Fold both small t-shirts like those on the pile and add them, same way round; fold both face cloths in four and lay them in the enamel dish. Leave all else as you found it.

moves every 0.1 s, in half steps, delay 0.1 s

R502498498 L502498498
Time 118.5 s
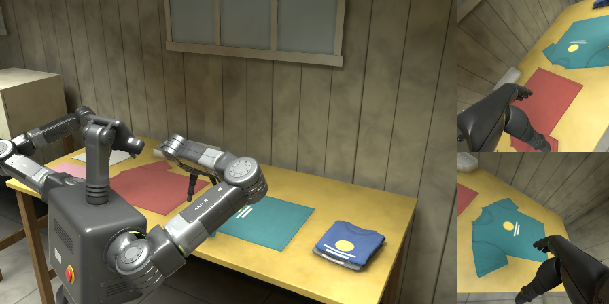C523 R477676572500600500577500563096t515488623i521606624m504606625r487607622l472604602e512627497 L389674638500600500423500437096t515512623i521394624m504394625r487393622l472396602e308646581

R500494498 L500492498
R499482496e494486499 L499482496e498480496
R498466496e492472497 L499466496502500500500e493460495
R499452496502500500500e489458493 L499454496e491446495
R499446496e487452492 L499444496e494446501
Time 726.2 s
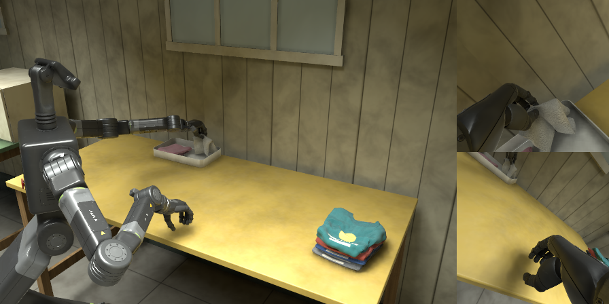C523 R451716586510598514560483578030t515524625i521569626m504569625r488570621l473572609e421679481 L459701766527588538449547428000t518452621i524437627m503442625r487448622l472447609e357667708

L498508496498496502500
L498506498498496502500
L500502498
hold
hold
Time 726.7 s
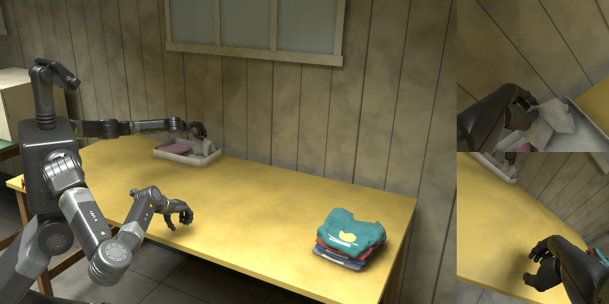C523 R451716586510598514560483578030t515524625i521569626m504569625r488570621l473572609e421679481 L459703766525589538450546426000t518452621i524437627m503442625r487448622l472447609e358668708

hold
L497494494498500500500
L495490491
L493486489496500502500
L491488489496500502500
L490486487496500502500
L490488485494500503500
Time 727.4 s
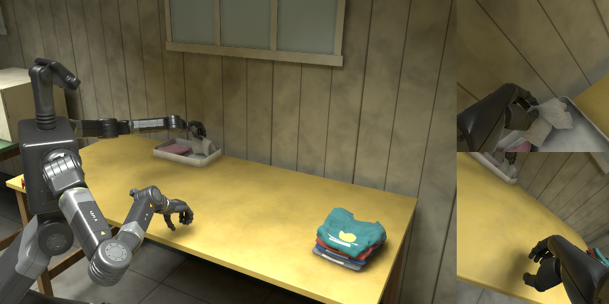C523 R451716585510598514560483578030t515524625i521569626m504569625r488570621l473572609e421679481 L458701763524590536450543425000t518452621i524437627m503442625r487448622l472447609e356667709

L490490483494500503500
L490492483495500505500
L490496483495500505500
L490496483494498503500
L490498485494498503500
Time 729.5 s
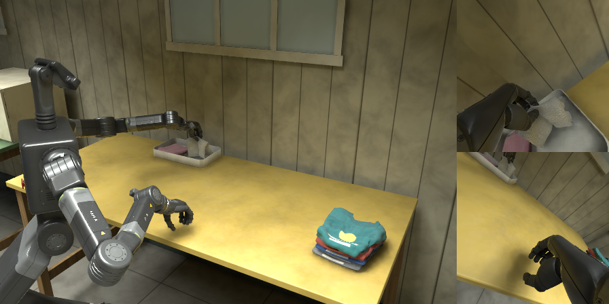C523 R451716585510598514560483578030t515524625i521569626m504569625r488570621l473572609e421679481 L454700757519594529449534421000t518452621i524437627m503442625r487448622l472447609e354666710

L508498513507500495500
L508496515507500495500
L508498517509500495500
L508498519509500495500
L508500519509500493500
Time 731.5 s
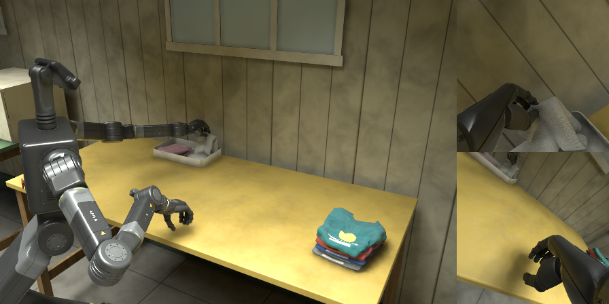C523 R451716585510598514560483578030t515524625i521569626m504569625r488570621l473572609e421679481 L463701773533579552457561434000t519452621i525437627m504442626r487448622l472447609e363670704

hold
L498498500
L498494500
L498490500502504498500
L498484500502506498500
L496484501500506500500
L498480500500508500500
L498480500500508500500e489484511
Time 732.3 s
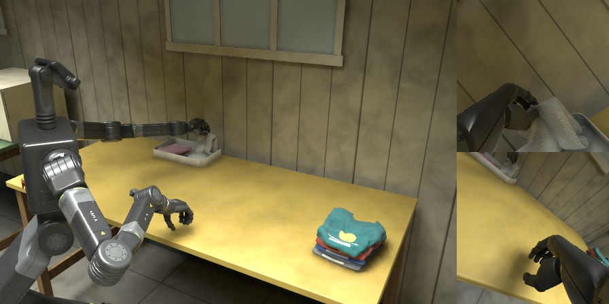C523 R451716586510598514560483578030t515524625i521569626m504569625r488570621l473572609e421679481 L463698773535579551455562435000t519452621i525437627m504442626r487448622l472447609e361669706

L498480500500508500500
L500480500500508500500t502470481
L498480500500508500500
L498482500500508500500
L498492500
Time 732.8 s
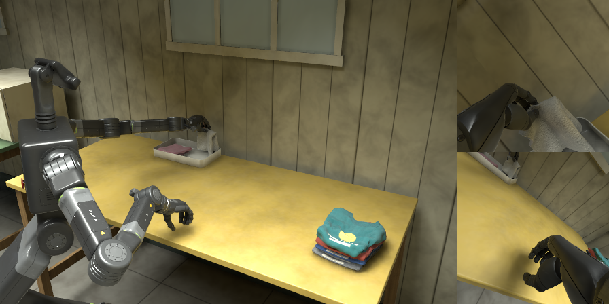C523 R451716585510598514560483578030t515524625i521569626m504569625r488570621l473572609e421679481 L464694774539579548451562439000t519452621i525436627m504442625r487448622l472447609e359666708

L498502498
L498510496
L497512494
L495512493
L493510491498500502500
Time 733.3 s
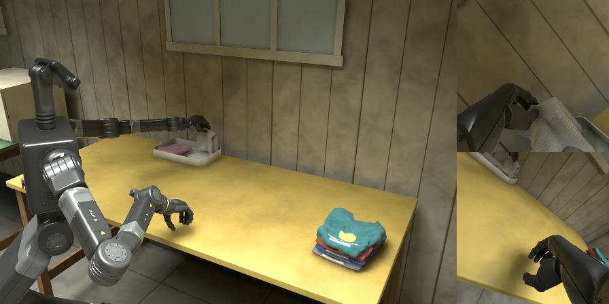C523 R451716586510598514560483578030t515524625i521569626m504569625r488570621l473572609e421679481 L463696773539579547450561439000t519452621i525436627m504442625r487448622l472447609e358667708

L491508489495500505500
L490506485493500505500
L490504485493500505500
L490506483493500505500
L492506483493500505500
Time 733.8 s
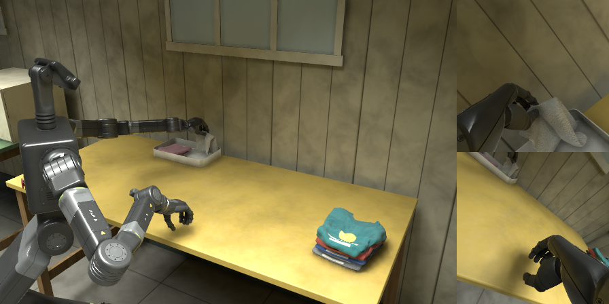C523 R451716586510598514560483578030t515524625i521569626m504569625r488570621l473572609e421679481 L461699770536583543448556436000t519452621i525436627m504442625r487448622l472447609e356667709

L492508483495500505500
L490506485495500505500
L490506487495498505500
L490504487495498505500
L492504487495498505500
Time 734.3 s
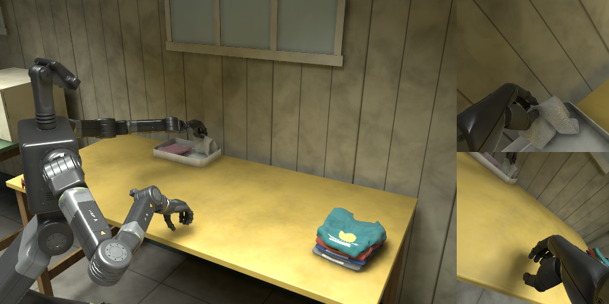C523 R451716586510598514560483578030t515524625i521569626m504569625r488570621l473572609e421679481 L459701766532586539446551433000t519452621i525436627m504442625r487448622l472447609e354667710

L493502489496498502500
L495502491496498502500
L497500492
hold
hold
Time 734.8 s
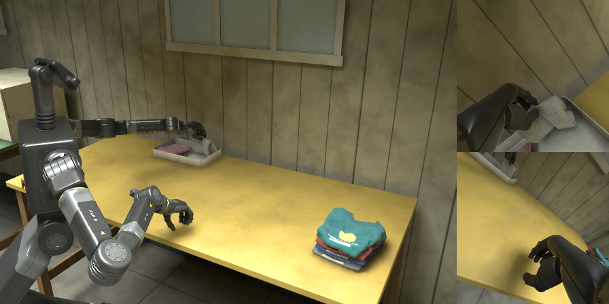C523 R451716585510598514560483578030t515524625i521569626m504569625r488570621l473572609e421679481 L458702764529588537446547431000t519452621i525437627m504442625r487448622l472447609e354667710

hold
L498498498
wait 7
L496500497500498500500
L495504493502496498500
L493508489504496498500
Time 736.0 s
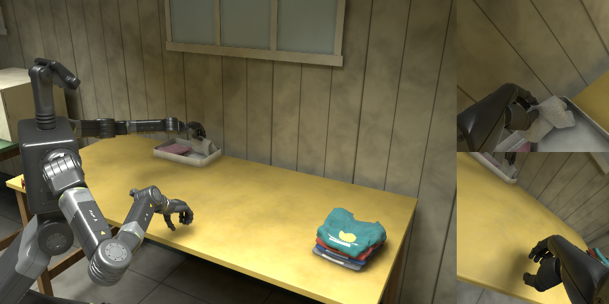C523 R451716585510598514560483578030t515524625i521569626m504569625r488570621l473572609e421679481 L458703763529588538447548430000t519452621i525437627m504442625r487448622l472447609e353668710

L492508487504498498500
L492512487504496498500
L492514485503496496500
L492516485504496498500
L490516485502496498500
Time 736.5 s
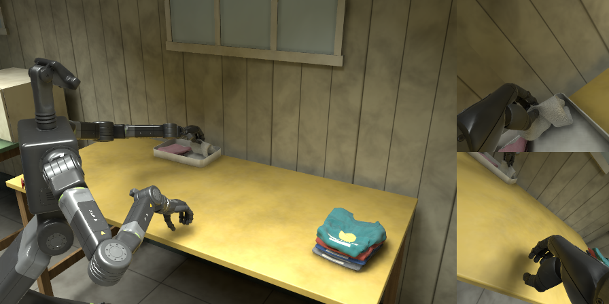C523 R451716585510598514560483578030t515524625i521569626m504569625r488570621l473572609e421679481 L456707760530586542450551430000t519452621i525437627m504442625r487448622l472447609e351672709

L492518485502494498500e498508498
L490522485502494500500
L492522487502494500500
L493522489502494500500
L495520491500494500500
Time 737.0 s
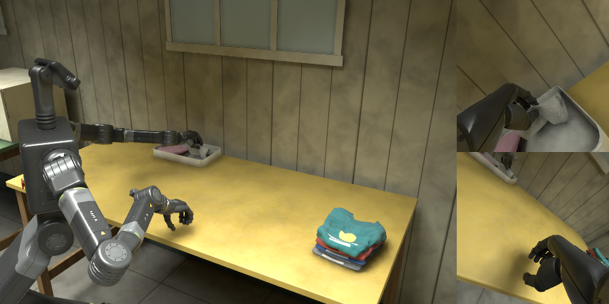C523 R451716585510598514560483578030t515524625i521569626m504569625r488570621l473572609e421679481 L454712757529585545454553428000t519452621i525437627m504442626r487448622l472447609e351674708

L497518494498494500500
L498516496496494501500
L498514498496496502500
L498512498494498503500
L498510498494498503500
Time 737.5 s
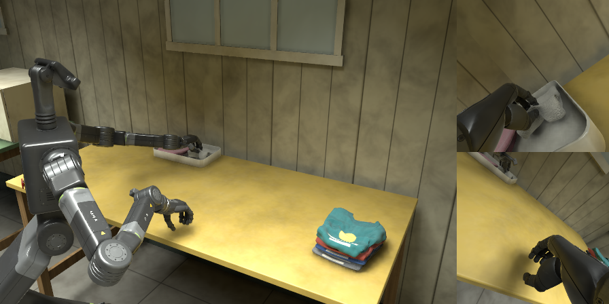C523 R451716585510598514560483578030t515524625i521569626m504569625r488570621l473572609e421679481 L454717756526587543457550425000t519452621i525437627m504442626r487448622l472447609e352676706

hold
hold
hold
L500498500
hold
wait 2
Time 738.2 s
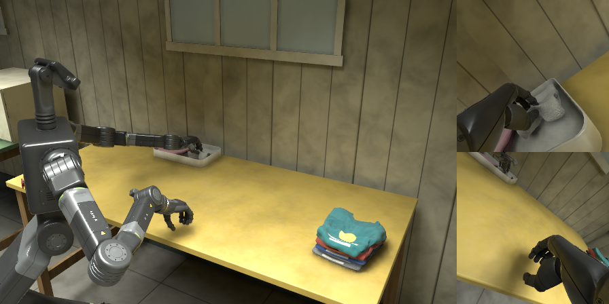C523 R451716585510598514560483578030t515524625i521569626m504569625r488570621l473572609e421679481 L454718756525587542457549424000t519452621i525437627m504442626r487448622l472447609e353676706

hold
L498498498498498502500
L495498495496498502500
L495498493494498503500
L493500493493500505500
L493500493491498505500
L491498491491498505500
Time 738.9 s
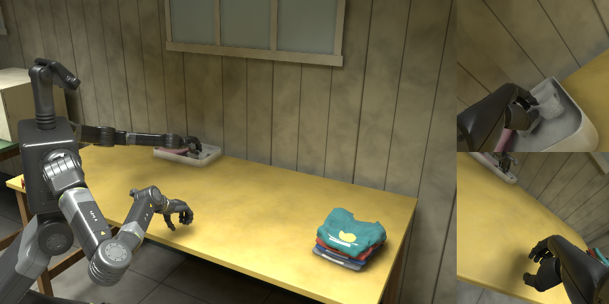C523 R451716585510598514560483578030t515524625i521569626m504569625r488570621l473572609e421679481 L453719754522590538456544422000t518452621i525437627m504442626r487448622l472447609e353676706

L493498489491498505500
L493500491491498505500
L495500491491498505500
L493500491491498505500
L493498491492498503500
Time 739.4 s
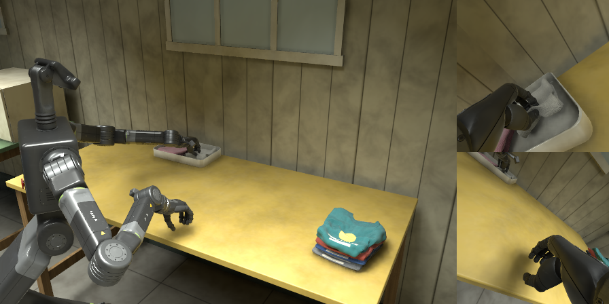C523 R451716585510598514560483578030t515524625i521569626m504569625r488570621l473572609e421679481 L451719752517594531456535418000t518452621i525437627m504442626r487448622l472447609e353675707

L495498495492498503500
Lt501478488i495524491m501510496r500499500l500498500
L498496498496500502500t498497498i496513496m501504498r500495500l500495500
L498494500t497512502i497504498m501498499r500492500l500493500
L498492500498500500500t497512503i498506498m501499500r500494500
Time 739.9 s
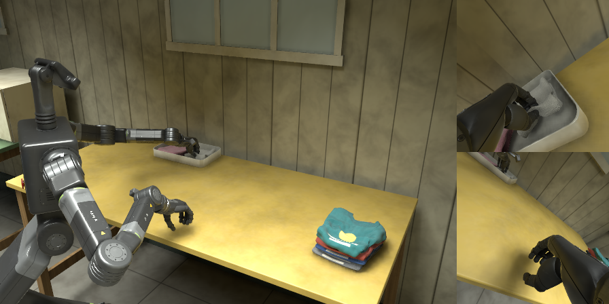C523 R451716585510598514560483578030t515524625i521569626m504569625r488570621l473572609e421679481 L450719751514595527456530416001t518455622i522436627m503442626r487446622l472444609e353674707

L500494500498500500500t497516503i498501498m501494500r500492500l500493500
L500494500498500500500t498510501i499501499m500497500r500496500l500496500
L500494500498500502500t499511500i500494499m500493500r500493500l500492500
L498490500498500502500t500504499i501495500m500496500
L498478500t501500500
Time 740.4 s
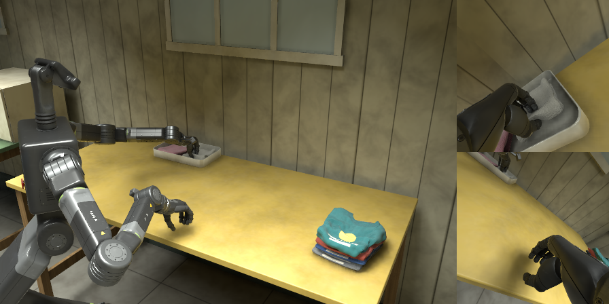C523 R451716585510598514560483578030t515524625i521569626m504569625r488570621l473572609e421679481 L450718751513596525455528415024t514475625i520437625m504435625r487435622l472434609e354673707

L498466502e497482508
L496456502e495478511
L494454503t500499500e495482509
L492458503e491484509
L489464505t500502500i500497501m500498500r500498500l500498500
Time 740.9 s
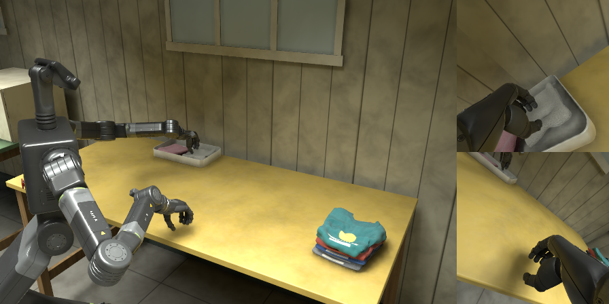C523 R451716585510598514560483578030t515524625i521569626m504569625r488570621l473572609e421679481 L450709752513596525455528415024t515473625i521434625m504433625r487433622l472431609e353669709

L475470511498502500500t500504500i500495501m500496500r500496500l500496500
L464472517498506500500i500496500
L449474525498508500500
L443480525496508501500
L437484530496508502500
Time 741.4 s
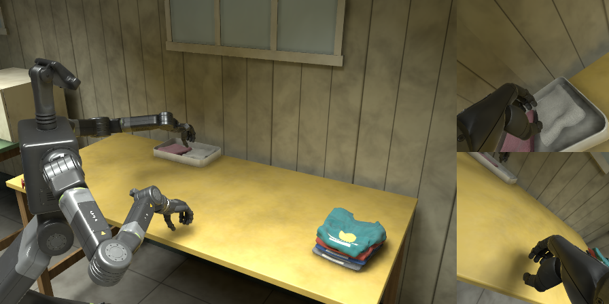C523 R451716585510598514560483578030t515524625i521569626m504569625r488570621l473572609e421679481 L442702756514596523452527417032t515477625i521430625m504430625r487429622l472427609e342666714

L439488528496508502500
L443492527496508502500
L447496525496506502500
L452498522498506502500
L454498522498504500500
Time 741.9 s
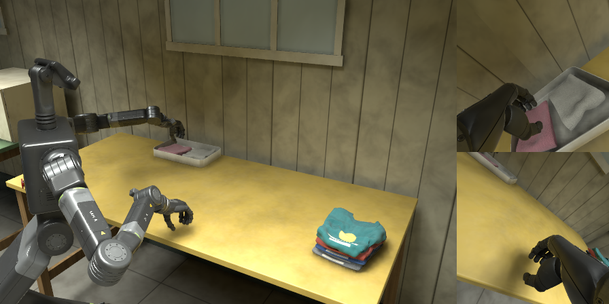C523 R451716586510598514560483578030t515524625i521569626m504569625r488570621l473572609e421679481 L427701763513597519446523419033t515477625i521430625m504430625r487429622l472427609e329662717

L458498519498504500500
L462498517498504500500
L466498515498502502500
L471498512498502502500
L483496506
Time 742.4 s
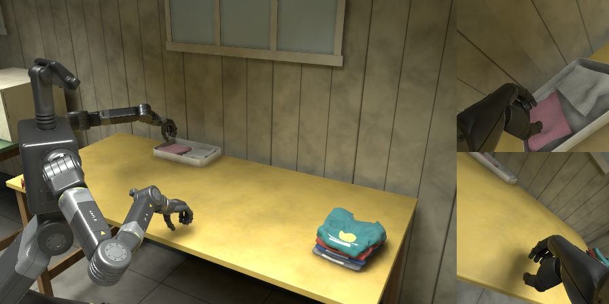C523 R450716586510598514560483578030t515524625i521569626m504569625r488570621l473572609e421679481 L417701768513598517443522420033t515477625i521430625m504430625r487429622l472427609e320660717

L494498503
hold
hold
hold
hold
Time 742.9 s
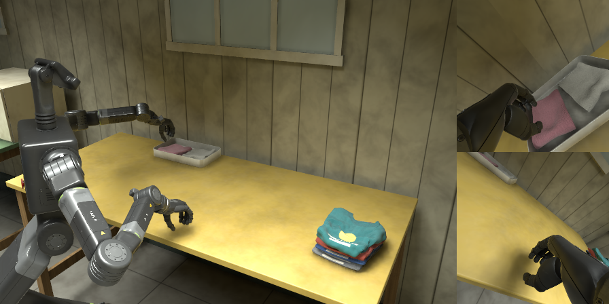C523 R450716586510598514560483578030t515524625i521569626m504569625r488570621l473572609e421679481 L416701768512598517443521421033t515477625i521430625m504430625r487429622l472427609e320660717

L502502502t500497500i500502500m500503500r500503500l500503500
L507508507502500498500t500494499m500501500e508498501
L509514511t501488497i499505499m500503499
L512516513504500498500t500498500i500501500m500501500
L512520515t500503501
L512522515
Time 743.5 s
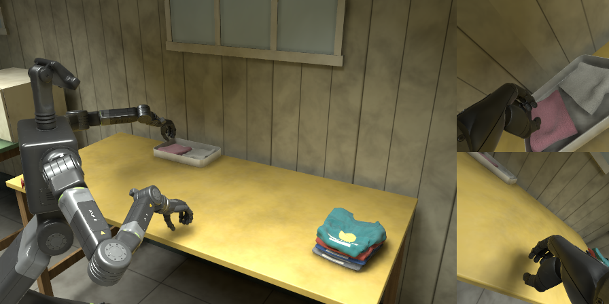C523 R450716586510598514560483578030t515524625i521569626m504569625r488570621l473572609e421679481 L418704771514597519443523421022t515470624i521433625m504432625r487432622l472430609e323661717

L512524513502500500500
L511528511
L509528511
L509526509502500498500
L507528505
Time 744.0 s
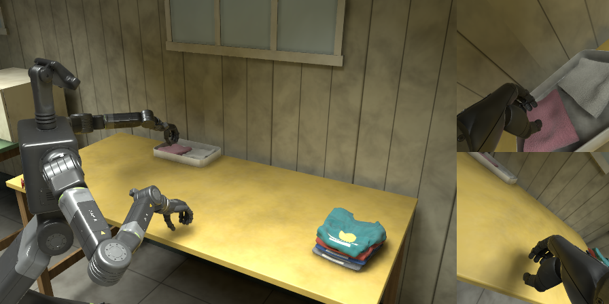C523 R450716586510598514560483578030t515524625i521569626m504569625r488570621l473572609e421679481 L421711775514597519443524421026t515474625i521432625m504432625r487432622l472430609e327664716

L505526505
L504522503
L504518503
L502510504
L502502504
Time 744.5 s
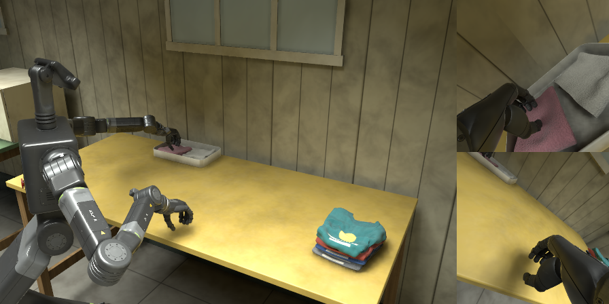C523 R451716586510598514560483578030t515524625i521569626m504569625r488570621l473572609e421679481 L422718776515597520443525421027t515474625i521432625m504432625r487432622l472430609e330667715

L505496505
L507496509
L507498511
L505498509
L503498508
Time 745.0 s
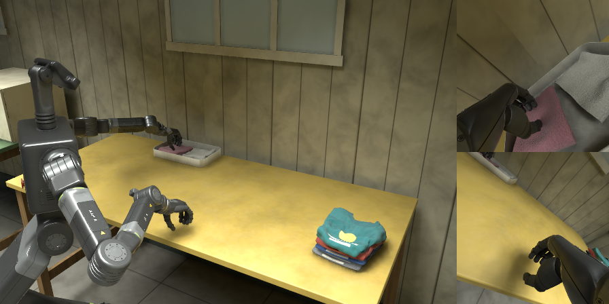C523 R451716586510598514560483578030t515524625i521569626m504569625r488570621l473572609e421679481 L424718778515597520443525421027t515474625i521432625m504432625r487432622l472430609e332667715

L503496506
L502490504t500500499
L500480500500498500500t500503499i500498500m500498500r500497500l500497500
L496474499498498502500t500504500i500497500m500497500
L494472497498498502500t500503500
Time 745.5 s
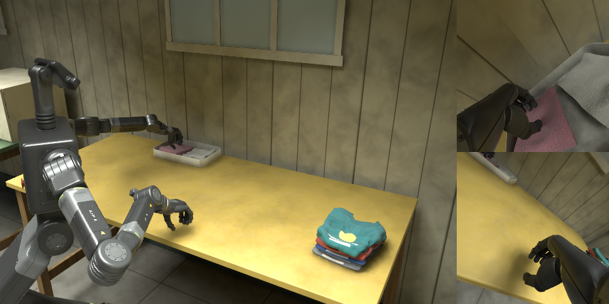C523 R451716586510598514560483578030t515524625i521569626m504569625r488570621l473572609e421679481 L424716780514597520444524421029t515475624i521431625m504431625r487431622l472429609e333666715

L493474495
L491478491498498500500
L486480488498496502500
L482482482496496502500
L479486477496496502500
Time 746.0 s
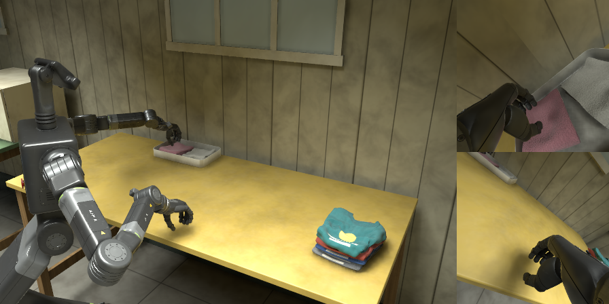C523 R451716586510598514560483578030t515524625i521569626m504569625r488570621l473572609e421679481 L422710778512598518445522419033t515477624i521429625m504429625r487429622l472427609e330664716

L476490473496496502500
L476492473
L479494477
L483500480
L486508484
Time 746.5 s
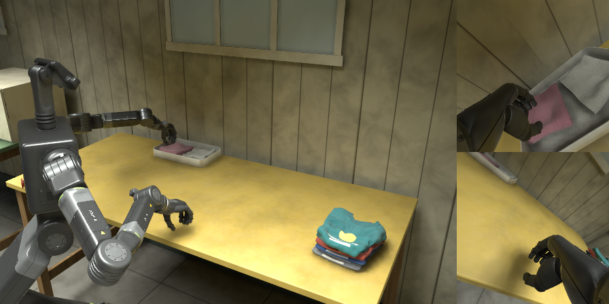C523 R450716586510598514560483578030t515524625i521569626m504569625r488570621l473572609e421679481 L416709772511598517447520418033t515477624i521429625m504429625r487429622l472427609e322663717

L490514485e488494502
L493516489
L497510492
hold
hold
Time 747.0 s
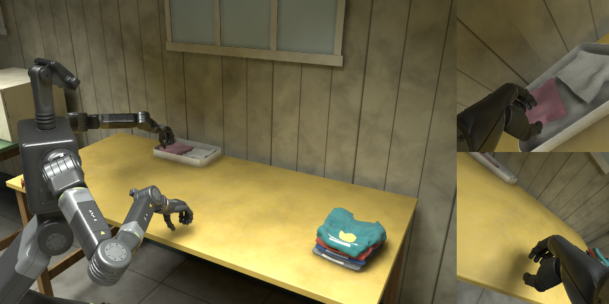C523 R450716586510598514560483578030t515524625i521569626m504569625r488570621l473572609e421679481 L414712769511598517447520418033t515477624i521429625m504429625r487429622l472427609e320662717

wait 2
L500502500
L500506500500502500500
L500510498500504500500
L502512498500506500500
L502514498
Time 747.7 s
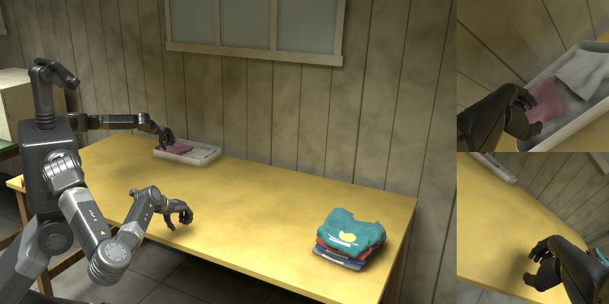C523 R450716586510598514560483578030t515524625i521569626m504569625r488570621l473572609e421679481 L414714769511598516445520419033t515477624i521429625m504429625r487429622l472427609e320663717

L502514498500504500500
L502514500
L502514500500502500500
L502514500
L502512502502500498500
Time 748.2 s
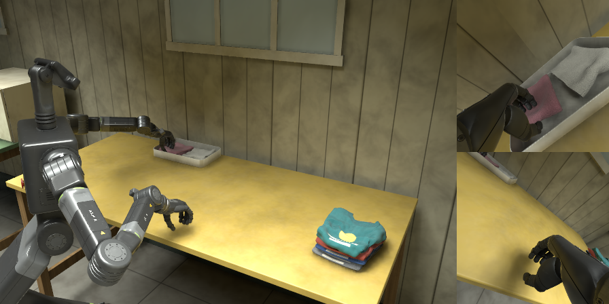C523 R450716586510598514560483578030t515524625i521569626m504569625r488570621l473572609e421679481 L415719769512598516443519420033t515477624i521429625m504429625r487429622l472427609e321664716

L502512502504500498500
L502510504506500497500
L502508504506500497500
L502506504505500495500t500498500i500502500m500502500r500502500l500502500
Lt501494500r500505500l500505500
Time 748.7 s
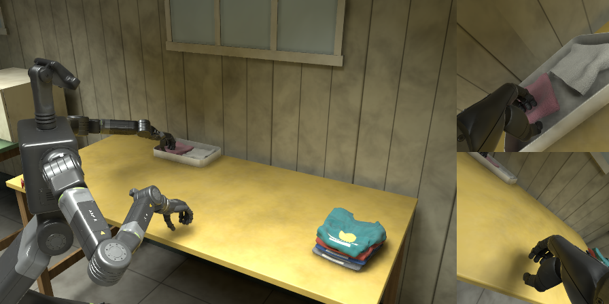C523 R450716585510598514560483578030t515524625i521569626m504569625r488570621l473572609e421679481 L415721770514597520443524421032t515477624i521430625m504430625r487430622l472427609e321666716

L502502500504500498500t500499500r500503500l500502500
L502500502504500498500t500499500r500504500l501504500
L502500500504500498500t501486496i499508498m500505498r500504500l501504500
Lt503470489i499515495m500508497
L502500500504500498500t504462482i499521493m500511496
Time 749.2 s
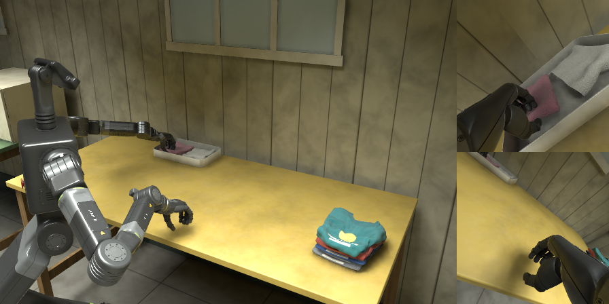C523 R450716585510598514560483578030t515524625i521569626m504569625r488570621l473572609e421679481 L416721771516596522444528422010t516461621i521438624m504436624r487436622l473434609e321667715

L502500502t504473486i500517494m500509497r500503500l500502500
L502500502504500498500i500518494m500509497l500503500
L500498502504500498500t504475487m500509498r500503500l500503500
L500498500504500498500t503474486i498520493m500510497r500503500l500503500
L502498502504500498500m500511497r500504500l500503500
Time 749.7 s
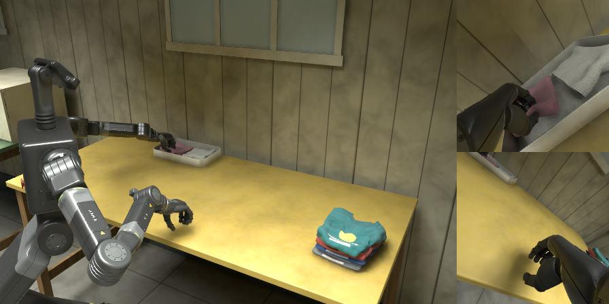C523 R450716585510598514560483578030t515524625i521569626m504569625r488570621l473572609e421679481 L416721771519595526445532423004t517457620i522438624m504438624r487440622l473438609e320667715

L502500502t503473485i498522492m500511496l500503500
L502500502504500498500t504472484m501511496r500503500l500503500
Li500523491m501511496
Lt505471484r500502500l500502500
Lm501512496r501502499
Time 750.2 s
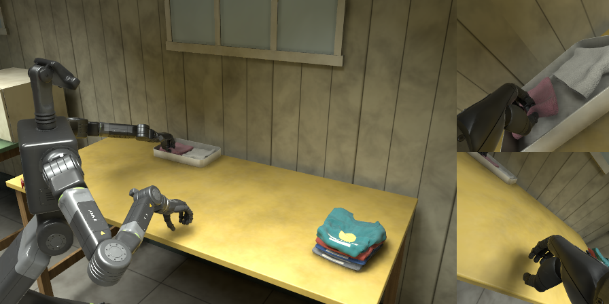C523 R450716585510598514560483578030t515524625i521569626m504569625r488570621l473572609e421679481 L417721772520594528445534424003t515458621i519439625m504440625r487443622l473442609e320668715

Lt505470483i501523490m501512495r501502499l500502500
Lt505469483i501524490r500503499
Lr500502500
hold
Lt503469482m500513494r500502500l500501500
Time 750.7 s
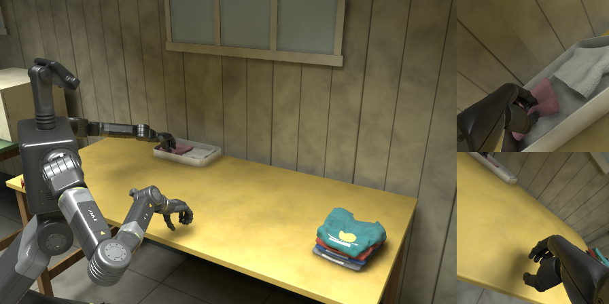C523 R450716585510598514560483578030t515524625i521569626m504569625r488570621l473572609e421679481 L417721772520594528445534424002t517457621i527441625m505440625r487445622l472444609e320668715

Lm500514494
Ll500501500
Ll500501500
Lt503468481r500502500
L500496500
L502486502502500500500
L502474504502500498500
L505466505502500498500i492522491
